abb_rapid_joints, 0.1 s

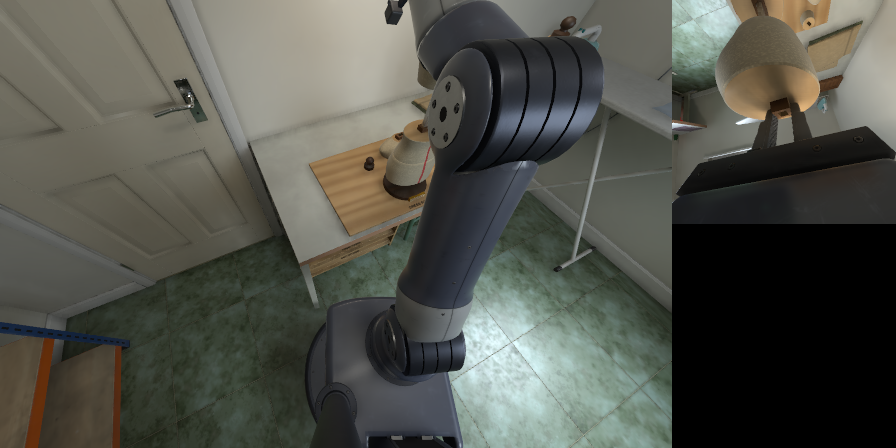R joints -6 27 44 -42 90 62, 592 -96 472, 31 -64 -71, 90 44 0, 22. Torso joints 453. Base. Camera 10 153 664, 53 0 -85, 0 -100 0
MoveAbsJ [-5.6,26.9,43.6,-41.7,90.3,61.9], vmax, fine, tool0;
g_MoveTo 21.6;
Set_torso [452.6];
Set_base [0.0,0.0,0.0];

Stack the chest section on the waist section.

MoveAbsJ [-5.5,25.7,51.4,-41.6,85.4,66.2], vmax, fine, tool0;
g_MoveTo 0.4;
